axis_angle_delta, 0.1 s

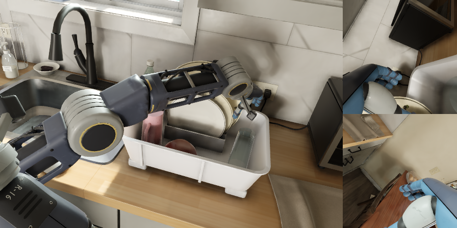R 542 101 308, 0 0 -100, 100 0 0, 81, tips 13 -10 103, 18 89 104, 3 90 105, -11 90 102. L 726 709 198, -4 37 -93, -61 -75 -27, 72, tips 13 3 105, 18 -82 105, 3 -82 105, -10 -82 102. Camera 664 -18 598, -18 82 -54, 96 28 10

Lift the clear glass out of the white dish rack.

right position: 0.0 0.0 0.0; rotation: 0.50 -0.86 0.07 0.1
left position: 0.2 -0.7 0.0; rotation: -0.55 0.74 -0.39 1.3; gripper: 7.2; thumb: 0.0 0.0 0.0; index: 0.0 0.1 0.0; middle: 0.0 0.0 0.0; ring: 0.0 0.0 0.0
